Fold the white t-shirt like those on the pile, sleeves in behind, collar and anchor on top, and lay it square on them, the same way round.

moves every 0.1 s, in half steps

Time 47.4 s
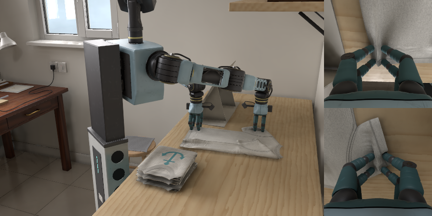C520 R621666621500600500533500594015t519486631i519517630m481514631r481485631e572588567 L544665628500600499467499405012t518513631i519485631m481488631r481515631e497598688

R496504491t500504500i500502501m500495500r500504501 Lt500496500i500504500m500505500r500496500
R496504491t500504501m500495500r500504501 L496504495t500495500i500505500m500505500r500496500
R495504491t500504501m500495500r500504501 L496504495t500495500i500505500m500505500r500496500
R495504493t500505500m500495500r500505500 L496504495t500495500i500505500m500506500r500496500
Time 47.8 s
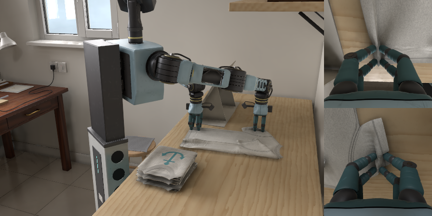C520 R621665620500600500533500594012t519491631i519519631m481509631r481490631e573588565 L543665627500600499467499406003t518508631i519489631m481492632r481511631e497598688

R496504495t500506500m500494500r500505500 Lt500495500i500505500m500506499r500496500
Rt500506500m500494500r500505500 Lt500494500i500506499m500507499r500496500
Rt500505500m500493499r500506500 Lt500499500i500503499m500503499r500495500
Rt500502499i500498499m500495498r500503498 Lr500494500
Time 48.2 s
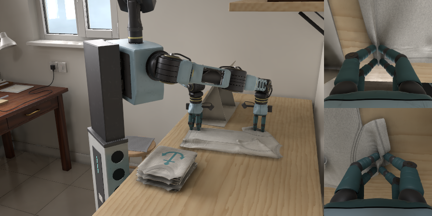C520 R621665620501600500533500594006t519497632i519519631m481509633r481491633e573588564 L543665627501600499467499406002t518507632i519489632m481492633r481510632e497598688

Rt500510494i500482494m500480490r500518491 Lt500492496i500512495m500513494r500490496
Rt500519488i500469485m500467479r500531480 Lt500482491i500526486m500527485r500477487
Rt500523484i500463477m500460469r500539471 Lt500474484i500537474m500538472r500465475
Ri500464478 Lt500472482i500540471m500540469r500463472
Lr500463473
hold
R499502498 L498504501502500499500
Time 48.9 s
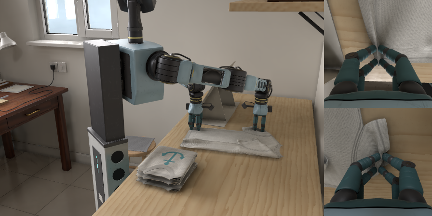C520 R621665620501600500533500594000t519499630i519515630m481507632r481491632e573588564 L543665627500600499467499406000t519506632i519490632m481493632r481509632e497598687

R499496496503500501500 L500502500504500500500
R499486496 L500498500506500500500
R498476494504500500500 L499494498508500499500
R495466491506500498500 L497490497509500496500
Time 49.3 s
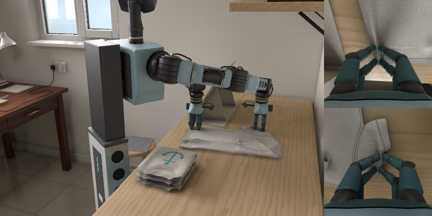C520 R621663619500600502533498594000t519499630i519515630m481507632r481491632e574587562 L543665627500600503467503406000t519506632i519490632m481493632r481509632e498598687

R492462486506500498500 L495486493509500496500
R489460483507500497500 L495484493511500496500
R489458476507500497500 L495482491511500496500
R488458473507500497500 L494482489511500496500
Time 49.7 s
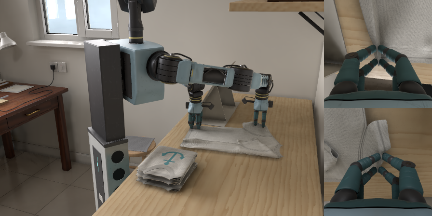C520 R620657616502600506533494594000t519499630i519515630m481507632r481491632e576584553 L543662626503600509468509406000t519506631i519490632m481493632r481509632e500597685

R487458464508500499500 L492482486511500496500
R483460460508500499500 L492484486513500495500
R480462452508500499500 L492486484513500495500
R477466445507500497500 L491486482513500495500
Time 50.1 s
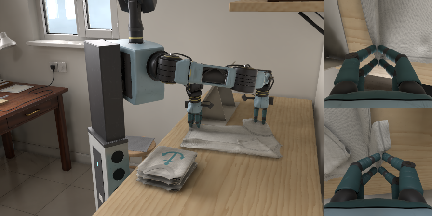C520 R618650610504599510532489594000t519499630i519515630m481507632r481492632e577581541 L542660624505599516468517407000t519506631i519490632m481493632r481509631e503595682

R477470438509500496500 L490488478513500495500
R475476435509500496500e486480418 L489490476515500494500
R474482433510500498500e479486416 L488492475515500494500
R472488432508500499500e473492418 L489494476515500494500
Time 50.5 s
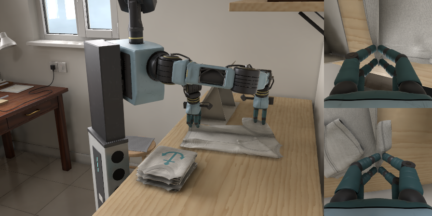C520 R614647599506599516532483593000t519499630i519515630m481507632r481492632e574578526 L541658620508597524469525408000t519506631i519490632m481493632r481509631e506595677

R472496432510500498500e471494423 L489498476515500494500
R472504432510500498500e465498424 L489500476515500494500
R473512435509500496500e466496432 L490504478515500494500
R475518439507500497500e463500437 L490506478513502495500t500473483
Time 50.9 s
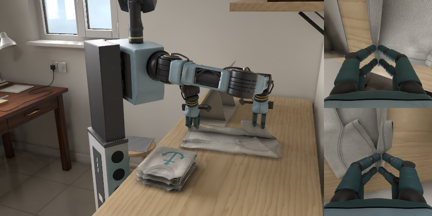C520 R610648588508597522532477592000t519499630i519515630m481507632r481492632e569577513 L540658616511594532470534411000t519506631i519490632m481493632r481509631e509594671

R477524445507500497500 L490508480513500495500
R481526450508500499500 L492508484513500495500
R484528457508500499500 L492510486513500495500
R485530465508500499500 L493512488511500496500
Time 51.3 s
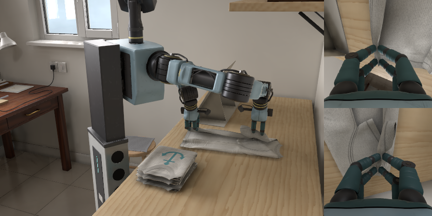C520 R607652580509596526532472591000t519499630i519515630m481507632r481492632e563577504 L539660613513591539470541414000t519506631i519490632m481493632r481509631e510595665

R488532473507500497500 L492512490511500496500
R490532478507500497500 L493512492511500496500
R492530484 L494510496509500496500
R491528488506500498500 L496510495509500496500
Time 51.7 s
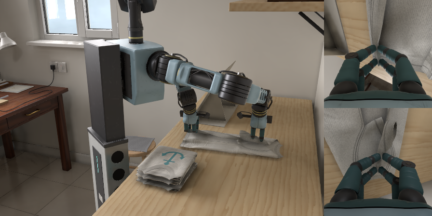C520 R606657576510595530531469590000t519499630i519515630m481507632r481492632e560578501 L538662612515588544471547416000t519506631i519490632m481493632r481509631e511596660

R493526492506500498500 L497510497507500497500
R494524496506500498500 L497508499507500497500
R497516497
L498502501
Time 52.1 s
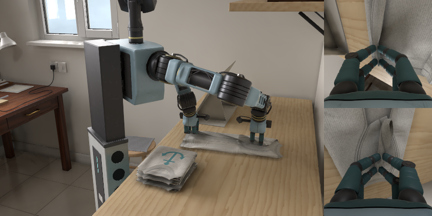C520 R606661575511594532531466589000t519499629i519515630m481507632r481492632e559579500 L538663612516586548472550418000t519506631i519490632m481493632r481509631e512596658

hold
hold
hold
R497498499t500522485i500465478m500461470r500538472 L495498498t500474483i500539472m500539470r500464474
R497498497t500512492i500474486m500472481r500527482 L494498496t500483490i500529482m500528481r500474483
